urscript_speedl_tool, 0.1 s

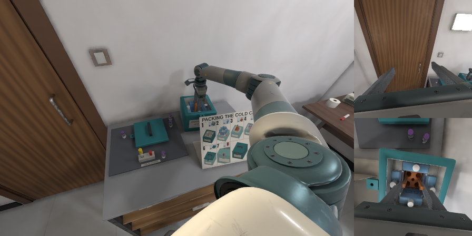R 140 608 744, 0 100 0, -15 0 99, 71. L -607 16 -90, -29 27 92, 92 -20 35, 128. Base. Head -40 44. Camera 1570, 0 70 72, 100 0 0

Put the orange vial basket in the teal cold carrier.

speedl(in_tool([0.000, 0.000, 0.000, 0.00, 0.00, 0.00]), a=5) # right
rq_move(84) # right
speedl(in_tool([0.000, 0.000, 0.000, 0.00, 0.00, 0.00]), a=5) # left
rq_move(0) # left
set_base([0.000, 0.000, 0.00])
set_head([0.00, 0.00])
